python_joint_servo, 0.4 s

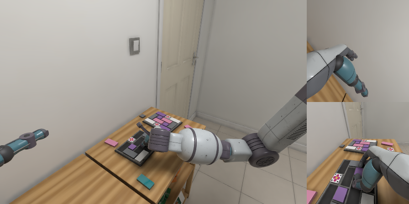R joints 28 7 -22 96 -40 -101 131, 682 -246 21, 57 -17 -80, -29 -96 0, 14, tips 24 33 134, 26 80 136, 9 55 83. L joints 39 22 2 102 63 -49 58, 814 227 384, 36 -93 -9, -93 -37 8, 119, tips 21 13 152, 30 -130 154, 6 -130 154. Torso joints 525. Camera 455 361 596, 27 -85 -46, -95 -31 2
right.servo_j([0.492, 0.127, -0.386, 1.683, -0.693, -1.758, 2.282])
right.gripper.move(0.014)
right.move_thumb(0.024, 0.033, 0.134)
right.move_index(0.026, 0.080, 0.136)
right.move_middle(0.009, 0.055, 0.083)
left.servo_j([0.675, 0.387, 0.043, 1.772, 1.100, -0.864, 1.019])
left.gripper.move(0.119)
left.move_thumb(0.021, 0.013, 0.152)
left.move_index(0.030, -0.130, 0.154)
left.move_middle(0.006, -0.130, 0.154)
torso.move(0.525)

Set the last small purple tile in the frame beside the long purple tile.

right.servo_j([0.492, 0.127, -0.385, 1.681, -0.691, -1.756, 2.283])
right.gripper.move(0.015)
right.move_thumb(0.024, 0.032, 0.134)
right.move_index(0.026, 0.081, 0.136)
